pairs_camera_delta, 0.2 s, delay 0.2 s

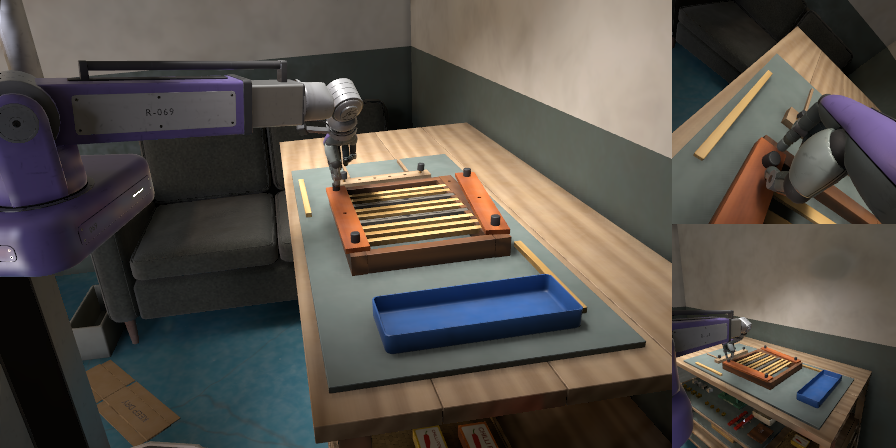R 0 -107 1275, 8 91 42, -13 -40 91, 8, tips 15 27 122, 16 64 122, 6 36 87, -8 31 78, -18 33 70. Base. Camera 521, -7 -91 -41

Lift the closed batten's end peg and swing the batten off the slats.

position x=+1 y=+12 z=+5 rotation rx=-0.4 ry=-0.1 rz=+0.2 grip=-3 thumb thumb_x=+0 thumb_y=+7 thumb_z=+0 index index_x=-1 index_y=+5 index_z=+1 middle middle_x=+0 middle_y=+0 middle_z=+0 ring ring_x=+0 ring_y=+0 ring_z=+0 little little_x=+0 little_y=+0 little_z=+0 | base forward=+0 left=+0 turn_left=+0.0
